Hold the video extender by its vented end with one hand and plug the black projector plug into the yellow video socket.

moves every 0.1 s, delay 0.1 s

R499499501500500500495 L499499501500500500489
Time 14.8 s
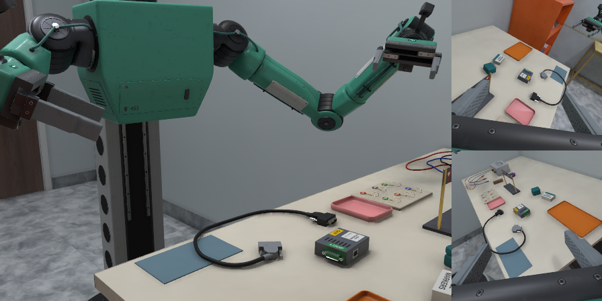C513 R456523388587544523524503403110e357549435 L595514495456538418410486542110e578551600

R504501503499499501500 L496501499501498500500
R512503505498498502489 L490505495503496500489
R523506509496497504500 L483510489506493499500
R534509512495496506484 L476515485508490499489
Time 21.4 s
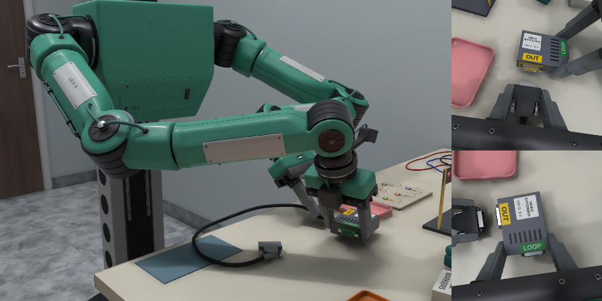C513 R552581433526592530574501433059e447541440 L545581455550574454432500426039e579541550

L502498497501500500500
L505497494502500500500
L507497492
L507498493
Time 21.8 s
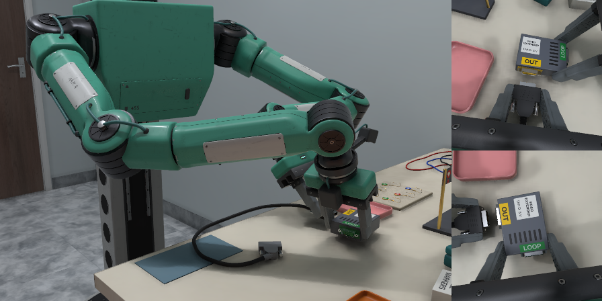C513 R552581433526592530574501433059e447541440 L547581452549575455432501427039e579540549

L506499495
L504499496
L502499498
hold
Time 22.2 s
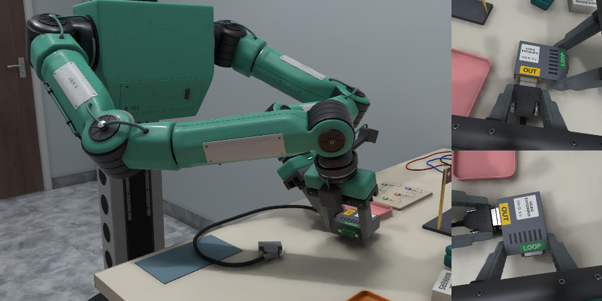C513 R552581433527592530574500433059e447541440 L549581451549575456432501427039e579540549

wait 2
R497499502 L501499499500500499500
R496499503501498501500 L503499497
R495499504 L504499496499500499500
R494499506501497501500 L505498496
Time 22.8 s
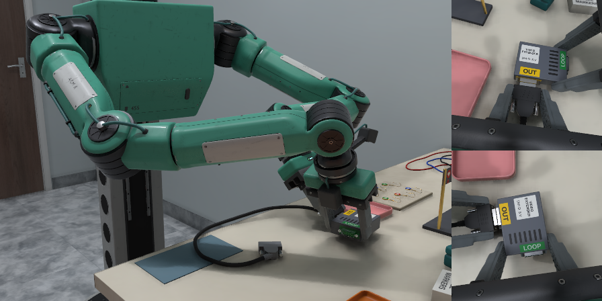C513 R552581433527592529574500432059e446541440 L549581450549575456432502427039e579540549

R494499507 L506499495498500498500
R494499508502495502500 L508498494
R494500509 L508499494
R494500510 L509498494
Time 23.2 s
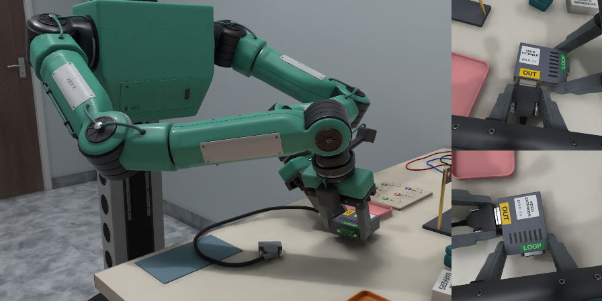C513 R551581433527592529573500432060e446541440 L550581450549574455431501427039e579540549

R494500510
hold
R496500508 L505498496
R498500506502496501500 L503498498499499498500
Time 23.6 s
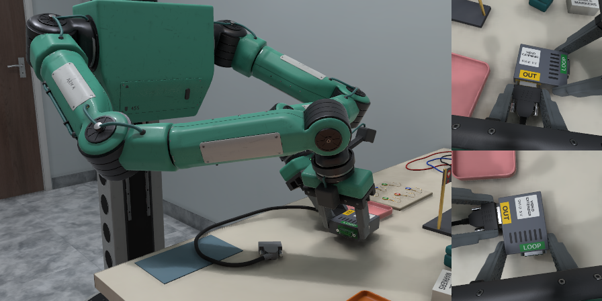C513 R551581433527592529573500432060e446542440 L550581450549575455431501427039e579540549

R499500504 L500498500499499499500
R500499503500498500500 L498498501500500500500
R500499501 L497498501
R500499500 L497498501
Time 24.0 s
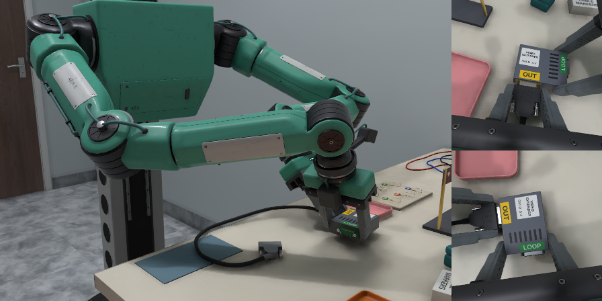C513 R551581434526592530575501433060e447541440 L550581450550575456432502427039e579540549

L496499501
hold
R500499500
L497498501
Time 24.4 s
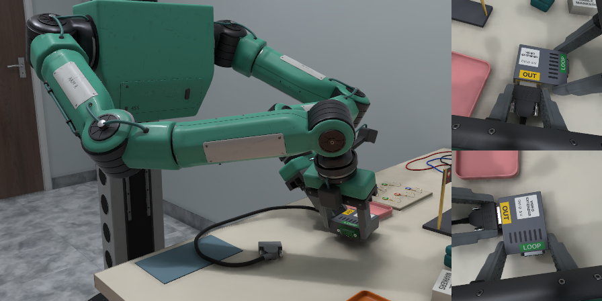C513 R551581434525592531575501434060e447541440 L550581450550574456432502427039e579540549

R500499500 L497499501
R499503501 L498502501
R499506501 L499506500
R499507501 L499506499
R499505502 L499504500
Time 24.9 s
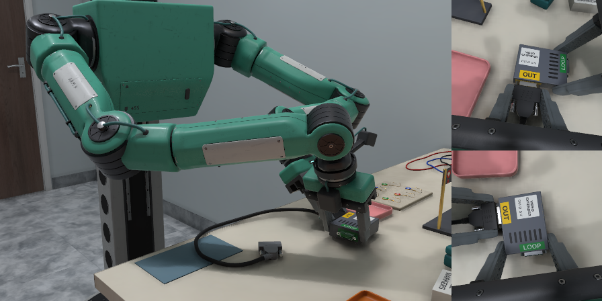C513 R551583434526592530575501433060e447542440 L550583450549575455432502427039e578541549

L498501500
hold
hold
R499500501500501500510 L499499499500500500510
R499500501500501500508 L499499499500500500507
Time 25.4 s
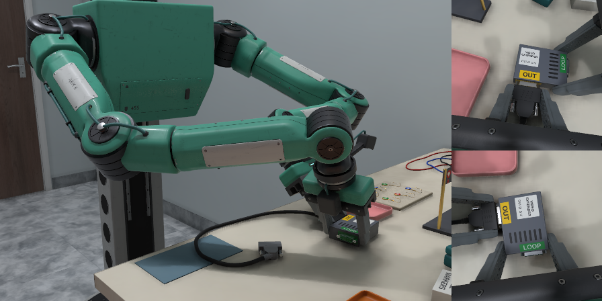C513 R551584434526592530575501433060e446542440 L550584450550575455432502427039e578541550

hold
hold
R498498501500500500504 L498498501500500500504
R498496500 L497496503
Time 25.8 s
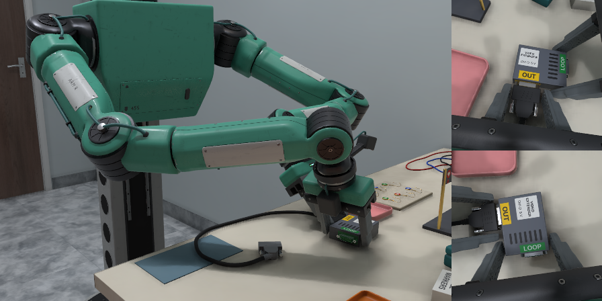C513 R551584434526592530574501433072e446542440 L550584450549575455432502427050e578541549

R498492499500500500504 L495493504500500500503
R497485498 L492487507
R497478497500500500504 L489482509500500500504e503492497
R497470495 L485475512e507481493
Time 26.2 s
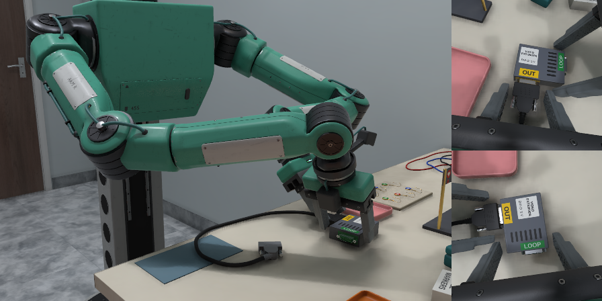C513 R551580433526592530574501433080e446540439 L548580452549575455432501427057e579540549

R498464492500500499504 L484471514500500500503e510469489
R498463489 L484469514e510462487
R499465488 L485470513e507468489
R501473489 L488475510e504473490
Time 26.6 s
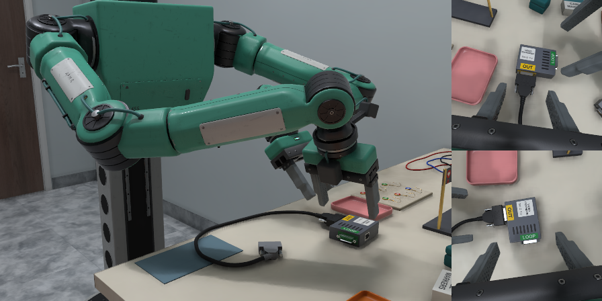C513 R550564429527592530574500433084e447533436 L541567458549574455431501427060e583526545

R501480490 L491481508e503477492
R501488494 L495489504e502484495
hold
hold
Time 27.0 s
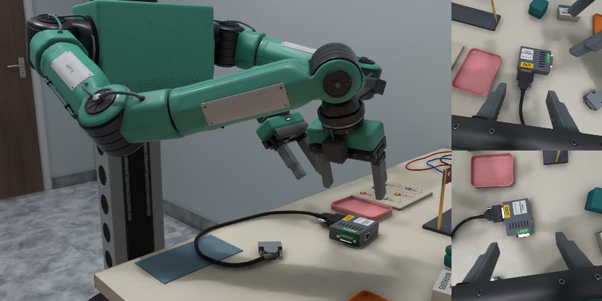C513 R551559426527592530574500433084e449529435 L539562460549575455431501427060e584520543

hold
hold
hold
hold
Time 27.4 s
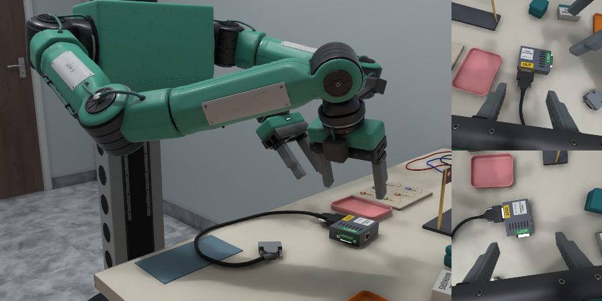C513 R551559426527592530574500433084e448529435 L539562460549575455432501427060e584520543

hold
hold
hold
hold
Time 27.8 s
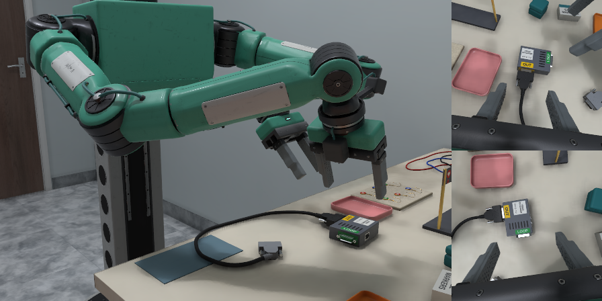C513 R551559426527592530574500433084e448529435 L539562460549575455432501427060e584520543

done
